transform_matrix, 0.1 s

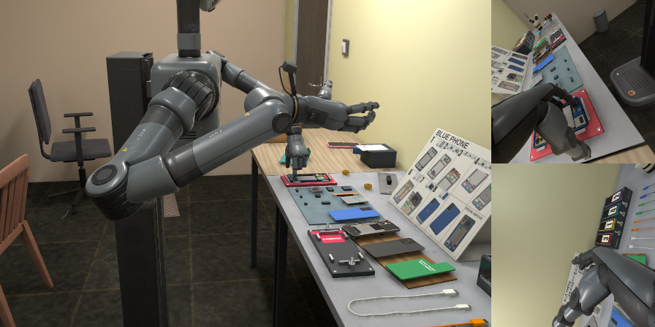R 430 -252 433, 61 77 18, 76 -51 -42, 96, tips 17 -13 122, 29 106 123, 6 107 125, -18 107 121. L 397 379 40, -3 14 -99, -26 95 15, 55, tips 17 2 123, 28 -94 125, 6 -44 75, -13 -40 67. Base. Camera 160 -1278 610, 3 95 -31, 100 -3 1
right matrix: 0.232 0.757 0.612 0.430 -0.386 -0.505 0.772 -0.252 0.893 -0.415 0.175 0.433; gripper: 0.096; thumb: 0.017 -0.013 0.122; index: 0.029 0.106 0.123; middle: 0.006 0.107 0.125; ring: -0.018 0.107 0.121
left matrix: -0.964 -0.265 -0.035 0.397 -0.267 0.953 0.141 0.379 -0.004 0.146 -0.989 0.040; gripper: 0.055; thumb: 0.017 0.002 0.123; index: 0.028 -0.094 0.125; middle: 0.006 -0.044 0.075; ring: -0.013 -0.040 0.067
base: 0.000 0.000 0.000

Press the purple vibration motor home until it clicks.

right matrix: 0.231 0.757 0.612 0.428 -0.388 -0.505 0.771 -0.254 0.892 -0.415 0.177 0.432
left matrix: -0.964 -0.264 -0.045 0.396 -0.268 0.953 0.143 0.381 0.005 0.150 -0.989 0.023; index: 0.028 -0.095 0.124; ring: -0.013 -0.040 0.066
